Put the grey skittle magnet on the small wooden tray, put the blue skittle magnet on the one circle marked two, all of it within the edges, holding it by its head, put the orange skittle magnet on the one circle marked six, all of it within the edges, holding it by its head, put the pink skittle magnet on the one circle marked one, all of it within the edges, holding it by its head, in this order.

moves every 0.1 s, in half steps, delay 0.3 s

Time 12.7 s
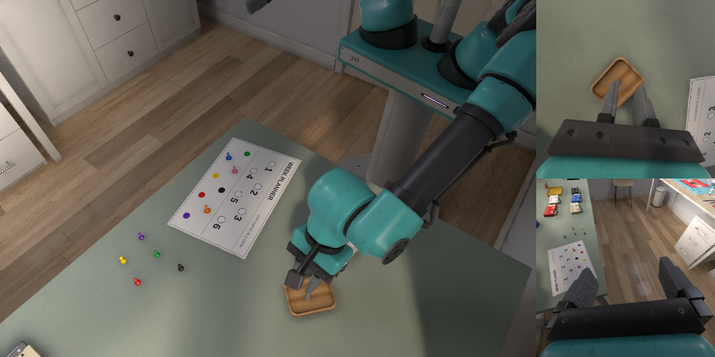C552 R479606468423534446437480575094 L512662320474593475430500572024

L458500597500514500500
L458500594500514500500
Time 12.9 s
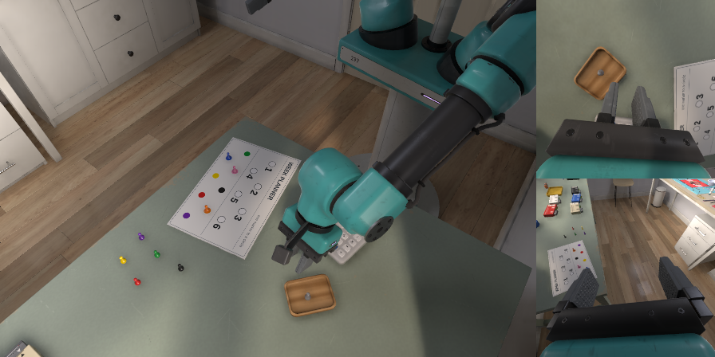C552 R479606469423534446437480575094 L507661330473593476434500575024

L457502595502514499500
L457502595502514499500
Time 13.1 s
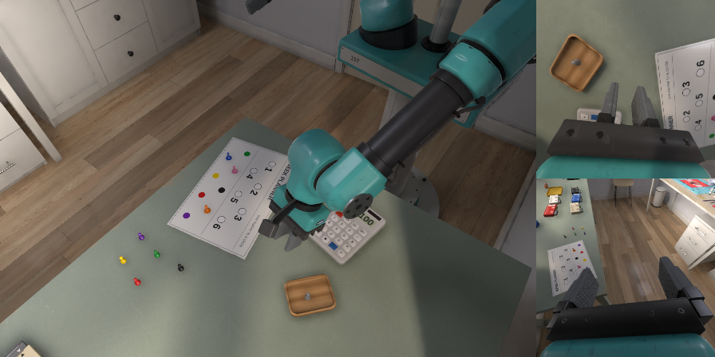C552 R479606468423534446437480575094 L503661341472593477438500578024

L458502597500514500500
L458500597500514500500
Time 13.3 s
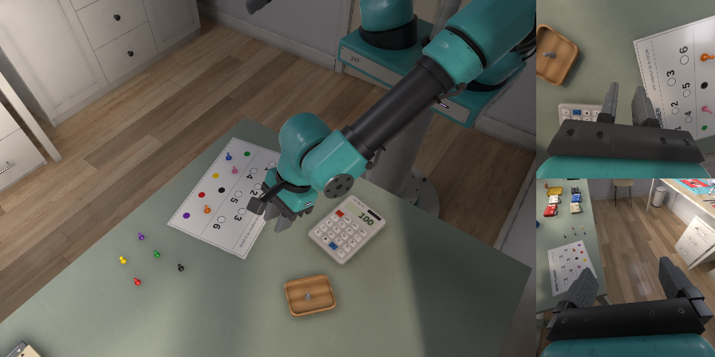C552 R479606468423534446437480575094 L498661351471593479442500581024

L457502595500514500500
L458502594500514500500
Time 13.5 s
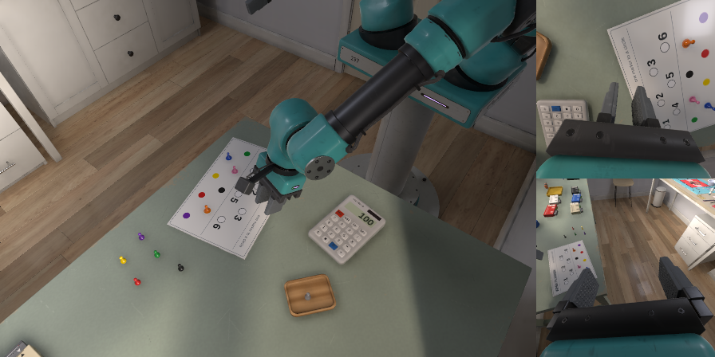C552 R479606468423534446437480575094 L494661362470593481446500584024

L457500595502514499500
L457500595502514499500
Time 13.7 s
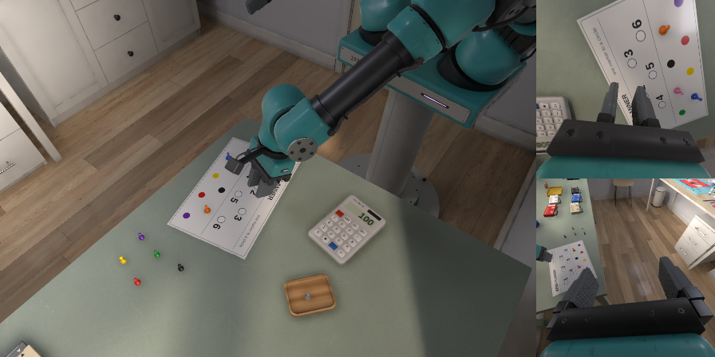C552 R479606468423534446437480575094 L489661373469593482451500587024

L459502591500514500500
L461502587501514502500
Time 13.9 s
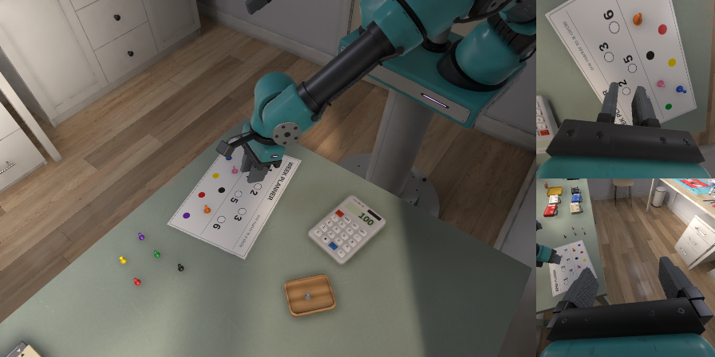C552 R479606468423534446437480575094 L484661383468594484456500590024

L466510572501514502500
L472516551500512500500
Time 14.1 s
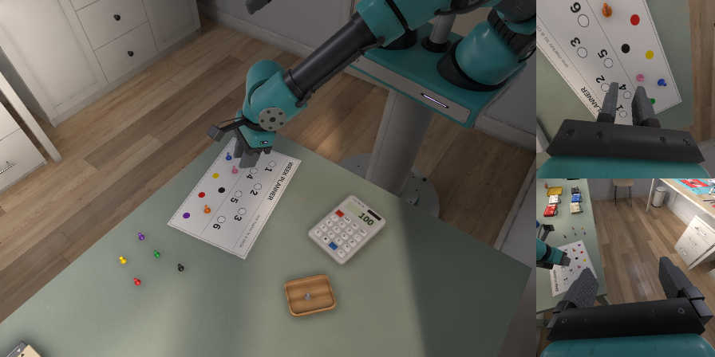C552 R479606468423534446437480575094 L480661393468594486460501592024

L480518529500510500500
L487516513500508500500
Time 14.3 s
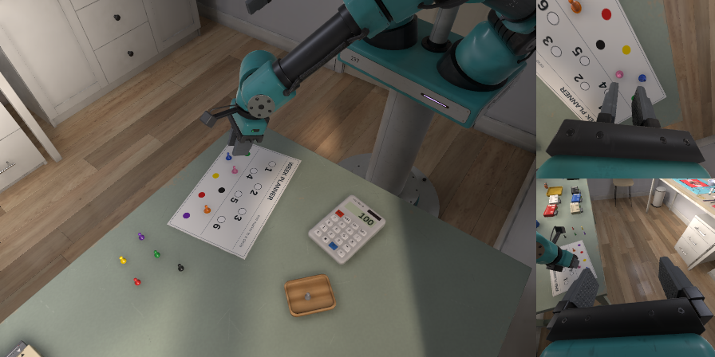C552 R479606468423534446437480575094 L476662402467594488465500594024

L494510502
hold
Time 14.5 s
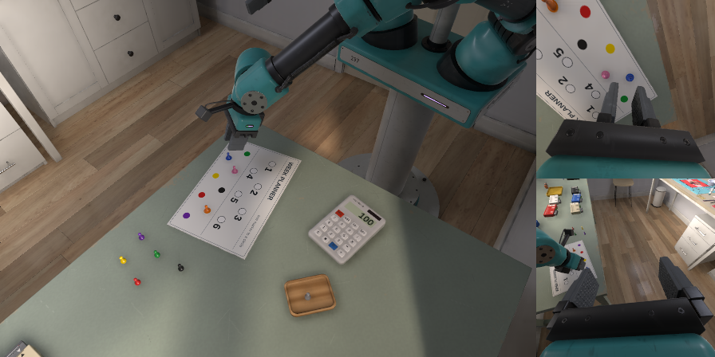C552 R479606468423534446437480575094 L474664405467594489469500595024

hold
hold
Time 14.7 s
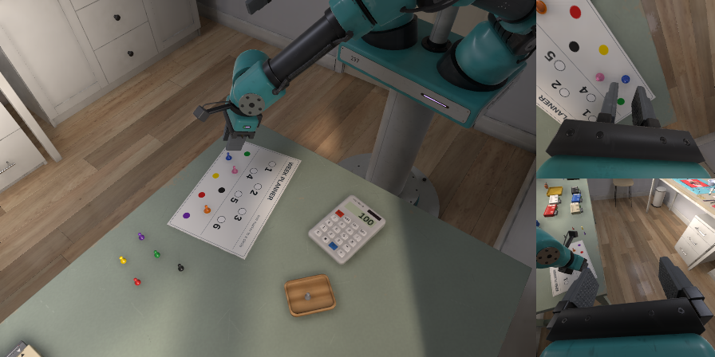C552 R479606468423534446437480575094 L473665406466594489471500596024

L497506500
L494514499
L492524499
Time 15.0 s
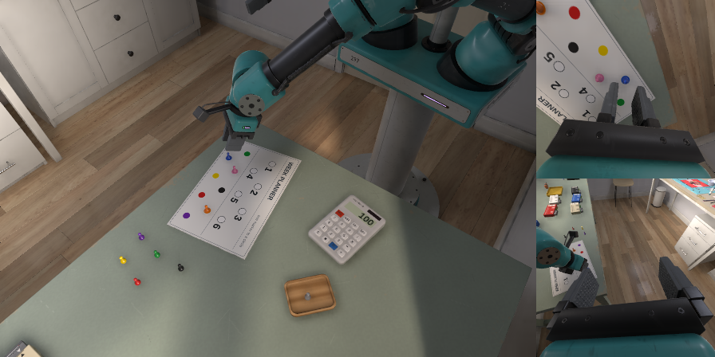C552 R479606468423534446437480575094 L473665406466594489471500596024

L490528498
L490526498
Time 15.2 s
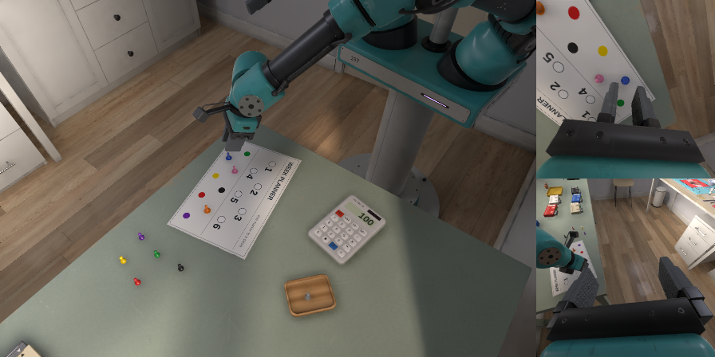C552 R479606468423534446437480575094 L472667406466594489471500596024

L493522498
L495514497
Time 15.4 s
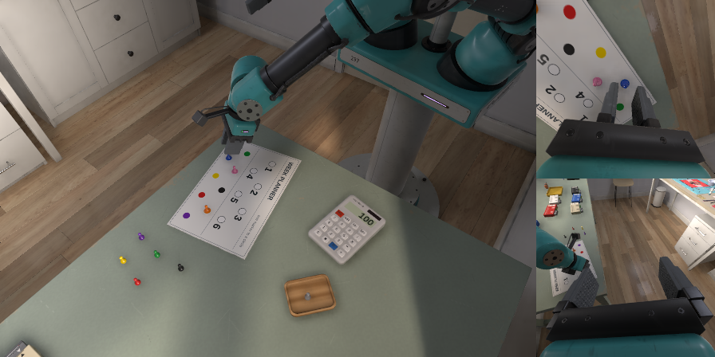C552 R479606468423534446437480575094 L471670405466594489471500596024

L496508498
hold
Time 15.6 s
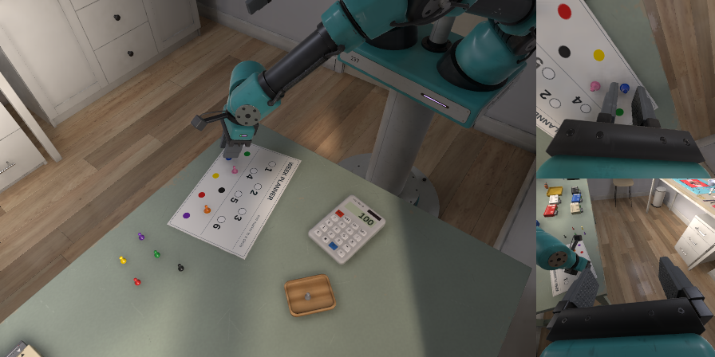C552 R479606468423534446437480575094 L470672405466594489471500596024

L500502500
L502500499500500500483
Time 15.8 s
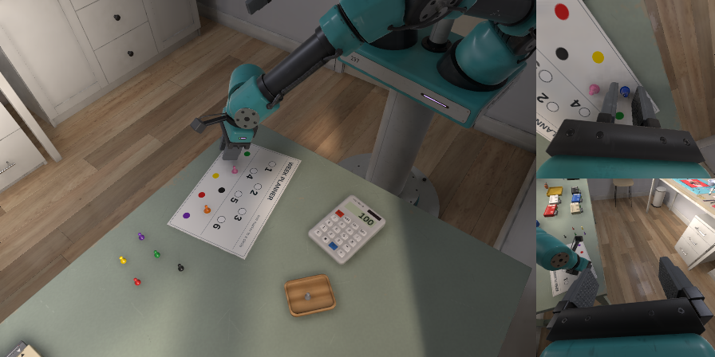C552 R479606468423534446437480575094 L470673405466594489471500596024

hold
L500500500
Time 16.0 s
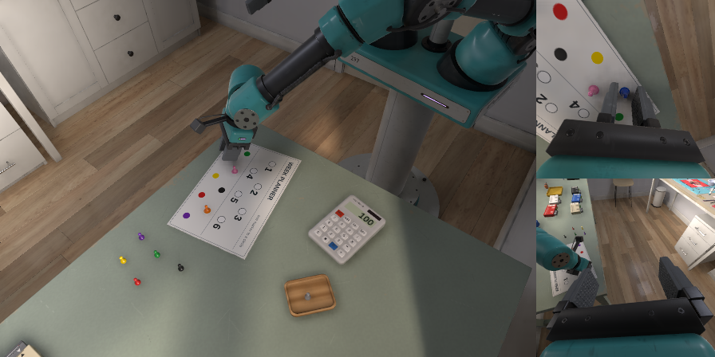C552 R479606468423534446437480575094 L470673405466594489471500596024

hold
L500498500
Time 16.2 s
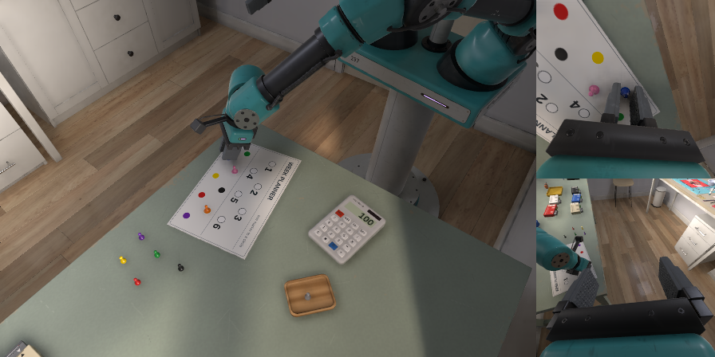C552 R479606468423534446437480575094 L470673405466594489471500596009

L500490500
L502478499
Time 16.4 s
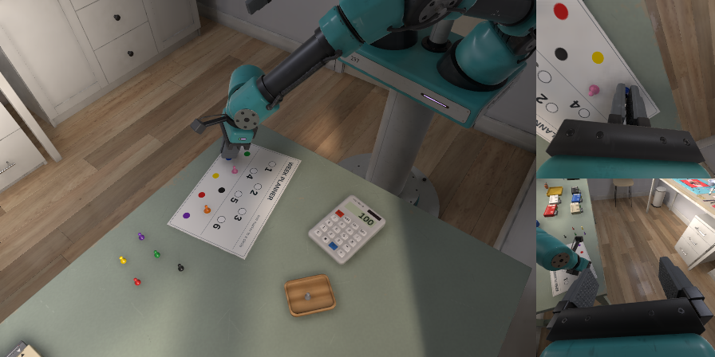C552 R479606468423534446437480575094 L470673405466594489471500596006

L508460491500498500500
L519450476500496500500
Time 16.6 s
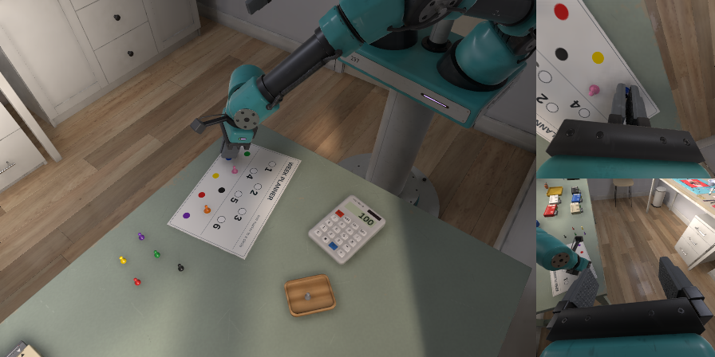C552 R479606468423534446437480575094 L470673405466594489470500596006

L537462454500494500500
L553482435500490500500
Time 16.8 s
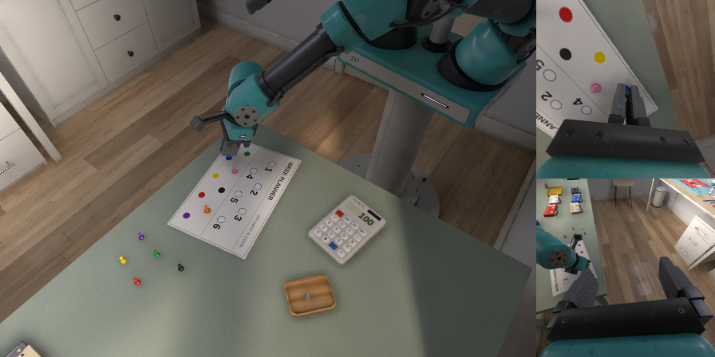C552 R479606468423534446437480575094 L471669404466594489470500595006

L558496429500490500500
L554502434500490500500
